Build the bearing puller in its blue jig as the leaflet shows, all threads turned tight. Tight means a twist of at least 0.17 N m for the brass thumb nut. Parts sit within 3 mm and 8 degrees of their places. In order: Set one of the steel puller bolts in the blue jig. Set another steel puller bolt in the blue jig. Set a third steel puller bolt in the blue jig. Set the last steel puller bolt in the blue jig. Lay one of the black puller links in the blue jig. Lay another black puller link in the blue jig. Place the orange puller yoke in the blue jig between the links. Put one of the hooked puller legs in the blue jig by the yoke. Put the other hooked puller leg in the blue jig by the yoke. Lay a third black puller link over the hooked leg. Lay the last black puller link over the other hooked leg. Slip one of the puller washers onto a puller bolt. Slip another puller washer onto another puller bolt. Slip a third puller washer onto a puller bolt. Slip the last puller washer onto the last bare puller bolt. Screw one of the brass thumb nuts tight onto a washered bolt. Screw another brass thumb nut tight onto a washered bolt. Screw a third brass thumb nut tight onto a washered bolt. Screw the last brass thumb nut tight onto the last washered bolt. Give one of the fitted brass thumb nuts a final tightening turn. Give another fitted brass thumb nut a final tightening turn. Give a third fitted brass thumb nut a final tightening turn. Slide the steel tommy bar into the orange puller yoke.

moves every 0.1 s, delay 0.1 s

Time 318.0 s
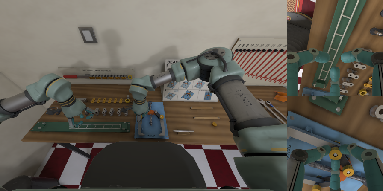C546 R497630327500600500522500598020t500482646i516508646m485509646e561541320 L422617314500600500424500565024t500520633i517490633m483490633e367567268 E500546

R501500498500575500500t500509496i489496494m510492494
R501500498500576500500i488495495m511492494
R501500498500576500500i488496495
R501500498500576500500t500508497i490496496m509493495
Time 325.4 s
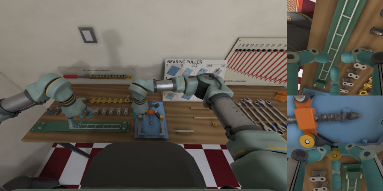C546 R497629327500600500445500417019t500483646i515506646m485511647e567564320 L422617314500600500424500565024t500520633i517490633m483490633e367567268 E500546

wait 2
Rt500505498i493500497m506493496
Rt500501500i499500500m501500500
Rt500498500i501501500m499500500
Rt500497500i502502500m497500500
Rt500496500i502503500m496500500
Rt500493500i506505500m492502500
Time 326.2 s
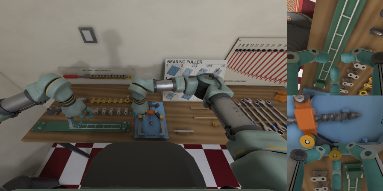C546 R497629327500600500444500417024t500480646i518506646m483513647e567564320 L422617314500600500424500565024t500520633i517490633m483490633e367567268 E500546

Ri505506500m493502499
Rm496501499
Rm498499499
Rm500499500
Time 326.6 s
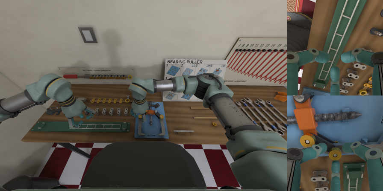C546 R497629327500600500444500417036t500474647i523512646m477514647e567564320 L422617314500600500424500565024t500520633i517490633m483490633e367567268 E500546

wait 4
R501493498
R501480498
R515473496500495500500
R540475494500485500500
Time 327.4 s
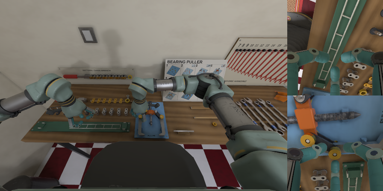C546 R497628327500600500444500417037t500474647i523513646m477513647e567563320 L422617314500600500424500565024t500520633i517490633m483490633e367567268 E500546

R565484491500476500500
R583493489500470500500
R590499488500467500500
R592502488500466500500
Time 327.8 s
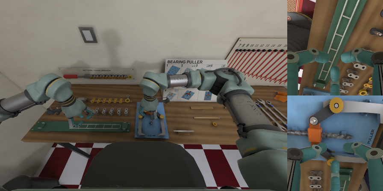C546 R513621326500600500461500408037t500474647i523513646m477513647e583556318 L422617314500600500424500565024t500520633i517490633m483490633e367567268 E500546

R592503488500466500500
R592503487500466500500
R592503487500466499500
R592503488500466499500
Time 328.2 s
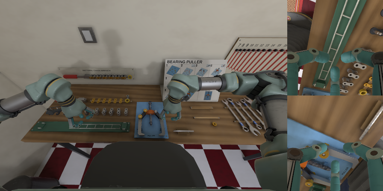C546 R541622323500600500497500400037t500474647i523513646m477513647e609552305 L421617314500600500424500565024t500520633i517490633m483490633e367567268 E500546

R584503489500468499500
R571503490499473500500
R551502492500480500500
R530502495
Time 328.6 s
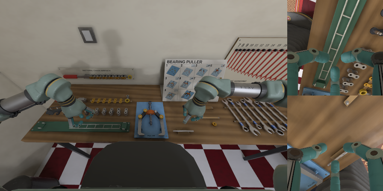C546 R567623320500600500531500405037t500474647i523513646m477513647e629549286 L421617314500600500424500565024t500520633i517490633m483490633e367567268 E500546

hold
hold
hold
hold
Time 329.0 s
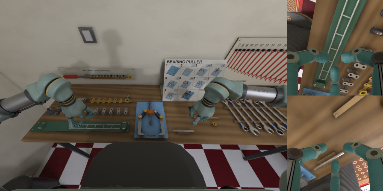C546 R575623320500600500540501408037t500474647i523513646m477513647e633549279 L421617314500600500424500565024t500520633i517490633m483490633e367567268 E500546

hold
B500496500
B500485500
B500470500
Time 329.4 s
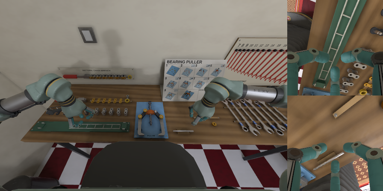C546 R575623320500600500540500408037t500474647i523513646m477513647e634549279 L422617314500600500424500565024t500520633i517490633m483490633e367567268 E500546

B501456500
B501446500
B501442500
B501445500
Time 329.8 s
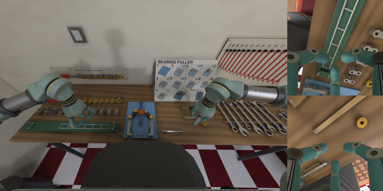C546 R576623319500600500540500408037t500474647i523513646m477513647e631549278 L422617314500600500424500565024t500520633i517490633m483490633e364567269 E500546

B501453500
B500466500
B500482500
hold
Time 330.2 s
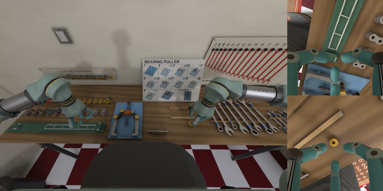C546 R574624320499600500540501408037t500474647i523513646m477513647e630549280 L420616314499600500424500565024t500520633i517490633m483490633e363567268 E500546

hold
hold
hold
hold
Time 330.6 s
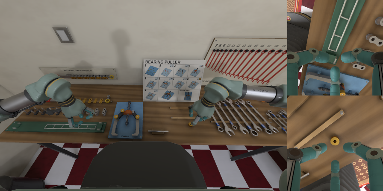C546 R575623320500600501540500409037t500474647i523513646m477513647e634549280 L422617314500600500424500565024t500520633i517490633m483490633e368567268 E500546

hold
hold
hold
hold
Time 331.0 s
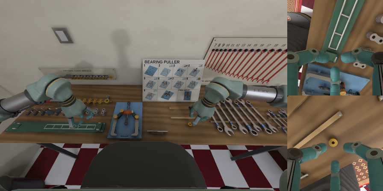C546 R575623320500600500540500408037t500474647i523513646m477513647e633549279 L421617314500600500424500565024t500520633i517490633m483490633e366567268 E500546

hold
hold
R500502498t500501500m501499500
R499511499t500502499i498499499m503498499
R497522499t500506498i493497498m507495497
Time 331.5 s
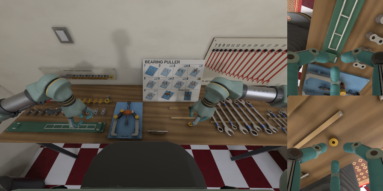C546 R575623320500600500540500408037t500474647i523513646m477513647e633549279 L421617314500600500424500565024t500520633i517490633m483490633e367567268 E500546

R496532499t500501500i498500500m502499499
R496536499t500504499i495498499m505497498
R498533499t500497502i503501502m497502502
R499527499t500498501
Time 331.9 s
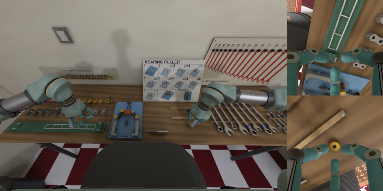C546 R574631320500600500540500408028t500477646i519511645m482511645e632553281 L421617314500600500424500565024t500520633i517490633m483490633e367567268 E500546

R500517498500500500500
Ri501501500
hold
hold
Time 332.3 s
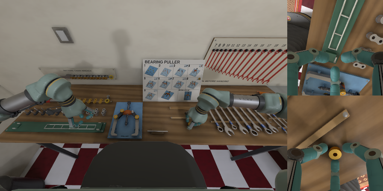C546 R574638320500600500540500409033t500475647i522512647m479512647e631557282 L421617314500600500424500565024t500520633i517490633m483490633e367567268 E500546

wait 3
Rt500505500i496498500m505497500
hold
Rt500505500i496498500
Rt500505500i496497500m505497500
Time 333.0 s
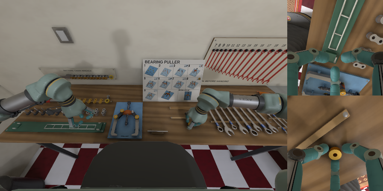C546 R574638320500600500540500409027t500479647i519511646m482510647e631557282 L421617314500600500424500565024t500520633i517490633m483490633e367567268 E500546

Rt500505500i496497500m505497500
Rt500501500i496497500m501500500
Rt500504498i496498498m506497497
Rt500510495i488493493m513492492
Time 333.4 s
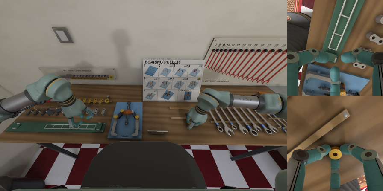C546 R574638320500600500540500408021t500482647i517510647m484509648e631557282 L421617314500600500424500565024t500520633i517490633m483490633e367567268 E500546

Rt500515492i483490489m519489488
Rt500512494i486492492m515491491
R500495499m514492492 L493500498500497500500
R500484499t500511495i487493493 L479500497500491500500
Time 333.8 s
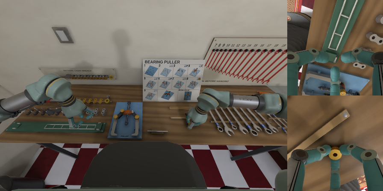C546 R574638320500600500540500408018t500483646i515509646m485508646e631557282 L421617314500600500424500565024t500520633i517490633m483490633e367567268 E500546

R497468499500498500500 L467500497500486500500
R492451500500495500500 L459500496500483500500
R478451503500485500500 L464500497501485500500
R459464507500471500500 L476500497
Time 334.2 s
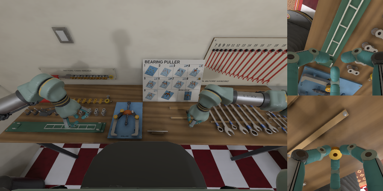C546 R573630320500600500542500409019t500483646i516509646m485509646e632553282 L413617314500600500417500556024t500520633i517490633m483490633e364566262 E500546

R442482511500459500500e454483553
R432494513500452500500t500513494i484491491m516490491 L496501499500498500500
R428500514500449500500m517489490
R426502513500449500500
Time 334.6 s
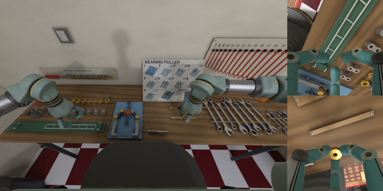C546 R558621323500600500571500430019t500483646i516509646m485509646e622547294 L408617314500600500413500549024t500520633i517490633m483490633e362564257 E500546

R426503513500448500500
R426503513500448500500
R426503514500448501500
R426503514500448501500t500514493i483490490
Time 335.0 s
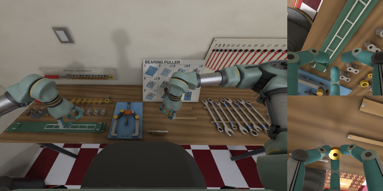C546 R535622328501600500598499479018t500483646i515509646m485508646e601544309 L407617313500600500412500548024t500520633i517490633m483490633e362564257 E500546

R427503514500449501500
R427502513501448501500
R427502513501448501500
R427502513501448501500
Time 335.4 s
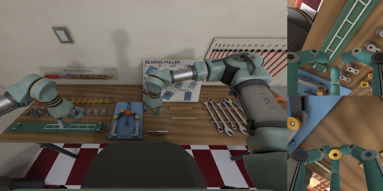C546 R512623332500600499594500534018t500483646i515509646m485508646e578542318 L408617313500600500412500548024t500520633i517490633m483490633e362564257 E500546

R432503512500452500500t500512495i486492492m515491492
R441502510500458501500t500511495i487493493m514491492
R456502507500468501500
R475501503
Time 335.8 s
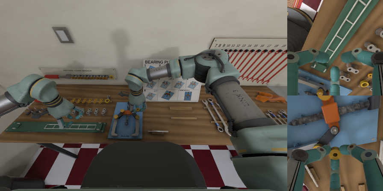C546 R490624337501600499564500577019t500483646i515509646m485508646e556542320 L408617313500600500412500548024t500520633i517490633m483490633e363564257 E500546

hold
R498500499501497500500
hold
hold
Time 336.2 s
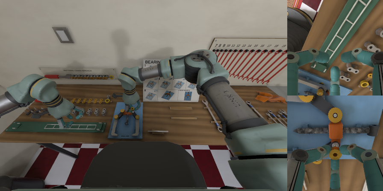C546 R484624338500600500550500586019t500483646i515509646m485508646e550542320 L408617313500600500412500548024t500520633i517490633m483490633e363564257 E500546

hold
R501503498
R502506498
R502509498
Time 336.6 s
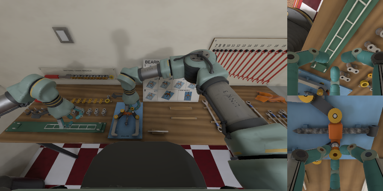C546 R484624338500600500550500587019t500483646i515509646m485508646e549542320 L408617313500600500412500548024t500520633i517490633m483490633e363564257 E500546

R502509498
R501509498
R501509498
hold
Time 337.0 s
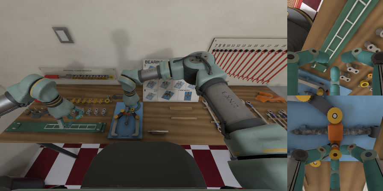C546 R484627338500600500550500586019t500483646i515509646m485508646e549544320 L408617313500600500412500548024t500520633i517490633m483490633e362564257 E500546

hold
hold
hold
R501500498500508500500t500511495m513492493
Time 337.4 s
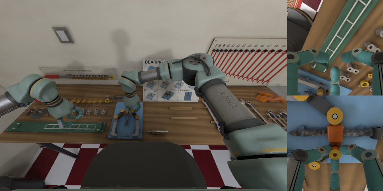C546 R484628338500600500550500586019t500483646i515509646m485508646e549545320 L408617313500600500412500548024t500520633i517490633m483490633e362564257 E500546

R500500498500519500500t500509496i489494494m512493494
R500500497500538500500i490494495m511493495
R500500497500556500500t500508496i491495495m510494495
R500500498500569500500t500508497
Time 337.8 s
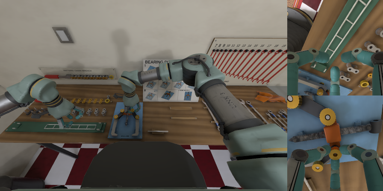C546 R484628338500600500569500572019t500483646i516509646m485509647e549546321 L408617313500600500412500548024t500520633i517490633m483490633e362564257 E500546

R501500498500575500500m510493495
R501500498501577500500m509492495
R501500498501577500500t500508496i489494494m510491494e500521501
R501500498501578500500t500509495i488494494m511491493
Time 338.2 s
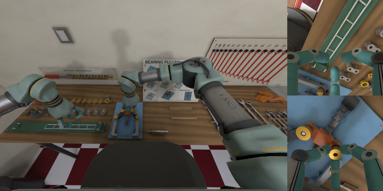C546 R484628338500600500600500502019t500483647i516509646m485509647e550548321 L408617313500600500412500548024t500520633i517490633m483490633e362564257 E500546

R501500498500578501500t500510495i487493494m512491493
R501500498500578500500
R501500498500578500500m511492494
R501500498500578500500
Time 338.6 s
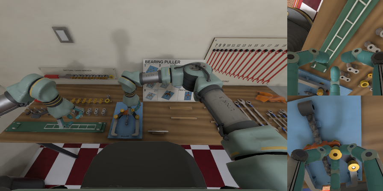C546 R484628338500600500568500427019t500483646i516509646m485509646e551553321 L408617313500600500412500548024t500520633i517490633m483490633e362564257 E500546

R501500498501578500500
R501500498500578500500
R501500497500578500500
R501500497500578500500
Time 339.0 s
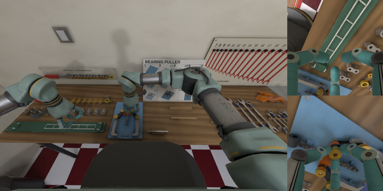C546 R484628338500600500492500400019t500482646i516509646m485509646e552557321 L408617313500600500412500548024t500520633i517490633m483490633e362564257 E500546

R501500497500578500500
R501500498500578500500t500510496i488495494e496525497
R501500498500578500500
R501500498500578500500
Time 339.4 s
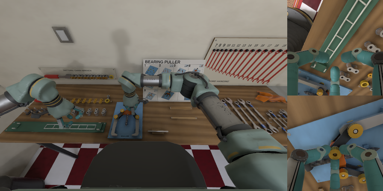C546 R484628338500600500420500440019t500482646i515509646m485508646e553563320 L408617313500600500412500548024t500520633i517490633m483490633e362564257 E500546

R501500498500574500500
R501500497500554500500
R500500497500532500500
hold
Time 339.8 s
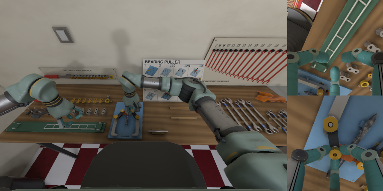C546 R484628338500600500400500508019t500482646i515509646m485508647e553569320 L408617313500600500412500548024t500520633i517490633m483490633e362564257 E500546

hold
hold
hold
R501500498500498501500t500508497i492495496m509494496
R501500498500493501500t500503499i497498499m503498499
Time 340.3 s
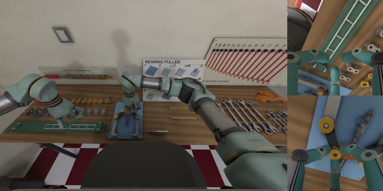C546 R484628338500600500401500516019t500482646i515509646m485508647e552570319 L408617313500600500412500548024t500520633i517490633m483490633e362564257 E500546

R501500498500473500500t500499500i501500500m499500500
R501500498500450500500t500498500i502501500m498501500
R500500498500432500500t500497500i503502500m498502500
R501500498500423500500t500497500i503502500m498502500
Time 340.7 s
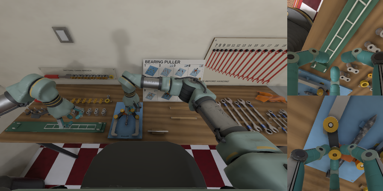C546 R484628338500600500400500494022t500480647i516510646m482508647e553569320 L408617313500600500412500548024t500520633i517490633m483490633e362564257 E500546

R501500499500420500500t500497500i502501500
R501500499500419500500m498502500
R501500498500419500500i501500500
R501500498500419500500m499501499
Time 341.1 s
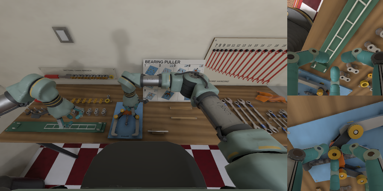C546 R484628338500600500438500422028t500477647i518511646m481510647e552562321 L408617313500600500412500548024t500520633i517490633m483490633e362564257 E500546

R501500498500419500500i502500501
R501500498500419500500e493489500
R501500498500418500500
R501500498500418500500
